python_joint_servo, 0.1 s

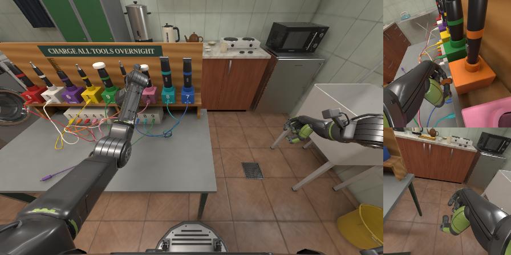R joints -9 127 -23 119 50 1 103, 439 -373 166, 16 43 -89, 96 -26 4, 16, tips 17 25 107, 17 69 108, 7 43 74, -10 40 66, -21 39 59. L joints 61 6 -12 55 -29 -100 97, 674 336 147, 38 8 -92, 11 -99 -4, 0, tips 17 -38 105, 18 -61 108, 6 -45 63, -10 -43 55, -22 -42 51. Torso joints 386. Base. Head 0 46. Camera 101 -1 556, 70 0 -72, 0 -100 0
right.servo_j([-0.156, 2.220, -0.407, 2.075, 0.870, 0.009, 1.797])
right.gripper.move(0.016)
right.move_thumb(0.017, 0.025, 0.107)
right.move_index(0.017, 0.069, 0.108)
right.move_middle(0.007, 0.043, 0.074)
right.move_ring(-0.010, 0.040, 0.066)
right.move_little(-0.021, 0.039, 0.059)
left.servo_j([1.073, 0.103, -0.217, 0.966, -0.502, -1.745, 1.694])
left.gripper.move(0.000)
left.move_thumb(0.017, -0.038, 0.105)
left.move_index(0.018, -0.061, 0.108)
left.move_middle(0.006, -0.045, 0.063)
left.move_ring(-0.010, -0.043, 0.055)
left.move_little(-0.022, -0.042, 0.051)
torso.move(0.386)
base.move(0.000, 0.000, 0.000)
head.move(0.000, 0.801)

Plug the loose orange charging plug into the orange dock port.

right.servo_j([-0.161, 2.219, -0.405, 2.072, 0.871, 0.010, 1.797])
right.move_thumb(0.016, 0.025, 0.106)
right.move_index(0.017, 0.070, 0.108)
right.move_little(-0.021, 0.040, 0.059)
left.servo_j([1.083, 0.093, -0.218, 0.943, -0.510, -1.724, 1.726])
left.move_thumb(0.022, -0.064, 0.083)
left.move_index(0.025, -0.029, 0.085)
left.move_little(-0.022, -0.042, 0.050)
head.move(-0.002, 0.800)
